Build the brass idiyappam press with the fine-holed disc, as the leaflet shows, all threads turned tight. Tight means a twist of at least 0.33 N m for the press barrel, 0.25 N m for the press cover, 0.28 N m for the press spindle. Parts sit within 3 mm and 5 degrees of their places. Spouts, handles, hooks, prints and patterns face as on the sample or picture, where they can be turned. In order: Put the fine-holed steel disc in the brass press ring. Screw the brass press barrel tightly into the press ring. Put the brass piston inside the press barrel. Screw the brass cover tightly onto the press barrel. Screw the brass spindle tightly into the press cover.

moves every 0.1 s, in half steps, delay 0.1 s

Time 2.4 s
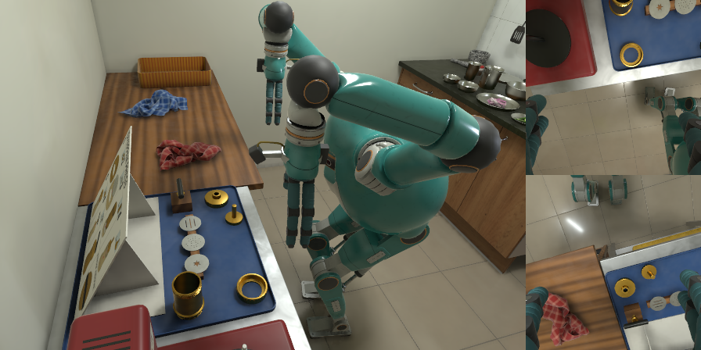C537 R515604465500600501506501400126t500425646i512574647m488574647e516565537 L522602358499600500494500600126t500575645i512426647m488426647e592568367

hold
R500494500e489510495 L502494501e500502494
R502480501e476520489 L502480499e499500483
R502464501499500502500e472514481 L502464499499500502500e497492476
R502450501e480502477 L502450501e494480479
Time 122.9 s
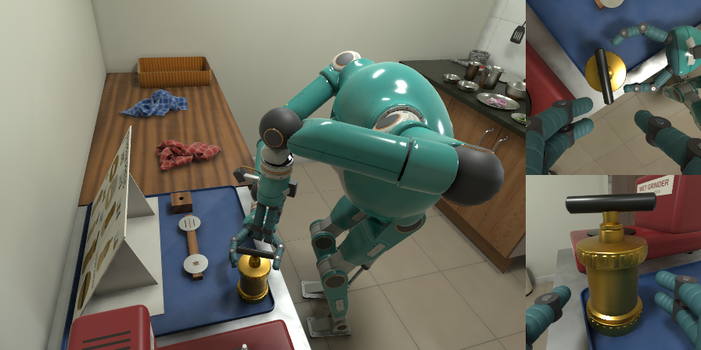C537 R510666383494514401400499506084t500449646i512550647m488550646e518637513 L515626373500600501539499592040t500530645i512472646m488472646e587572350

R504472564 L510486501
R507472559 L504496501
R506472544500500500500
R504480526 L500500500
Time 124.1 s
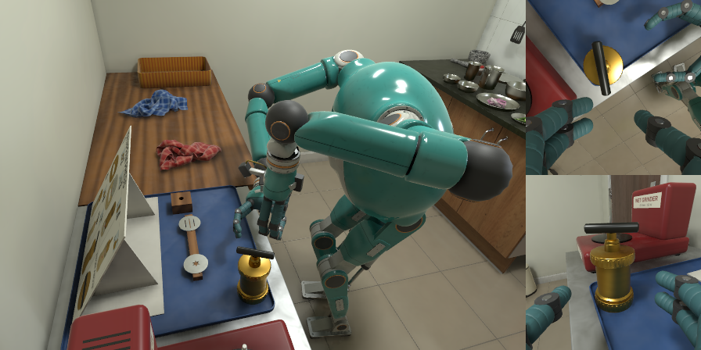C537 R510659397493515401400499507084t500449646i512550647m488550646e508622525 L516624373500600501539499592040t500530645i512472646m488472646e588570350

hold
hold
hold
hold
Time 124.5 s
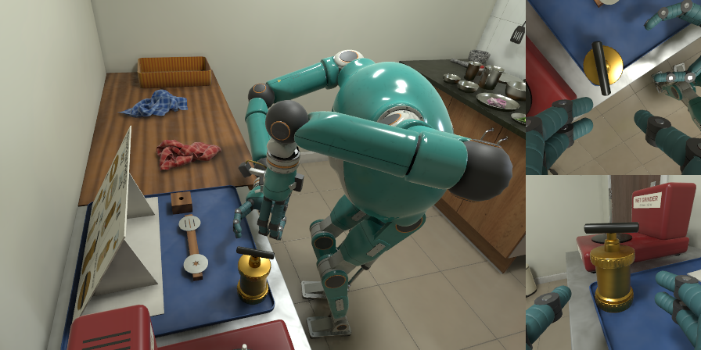C537 R510659397493515401400499507084t500449646i512550647m488550646e508622525 L516624373500600501539499592040t500530645i512472646m488472646e588570350

done
